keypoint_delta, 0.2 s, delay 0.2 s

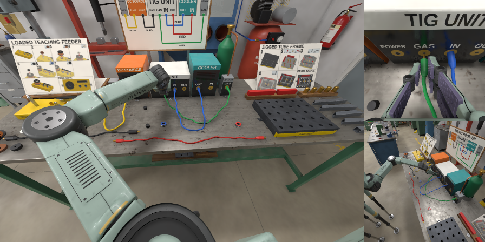R -102 418 684, -4 71 71, 100 0 5, 15. Base. Camera 501, 0 70 72, 100 0 0

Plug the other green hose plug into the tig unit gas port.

R500501508515499502486499500 B500500500
